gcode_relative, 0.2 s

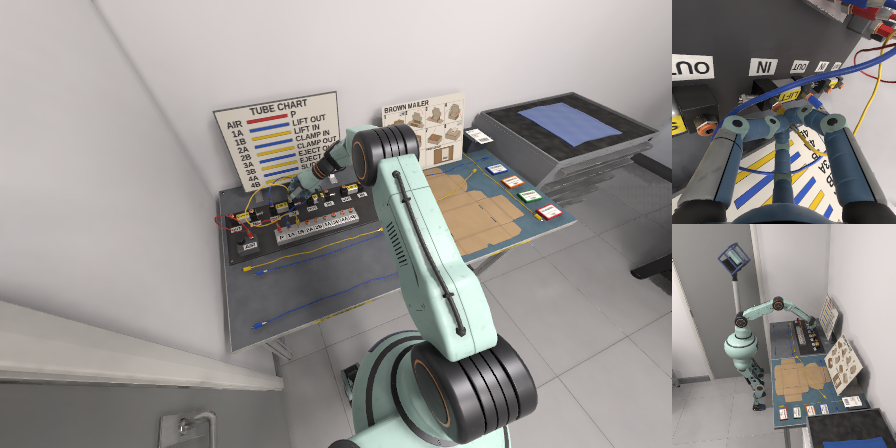R 672 136 77, 18 69 -70, 18 67 72, 0, tips 0 -2 139, 10 3 144, -10 3 144. Base. Head -20 53. Camera 37 184 709, 56 -21 -80, -34 -94 0

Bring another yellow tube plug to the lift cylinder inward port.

G91 G1 X0.5 Y0.6 Z2.0 A0.0 B0.0 C0.0 S25.9
M100 (thumb) 0.0 -2.2 2.7
M100 (index) 1.4 1.3 3.0
M100 (middle) -2.0 1.5 3.4
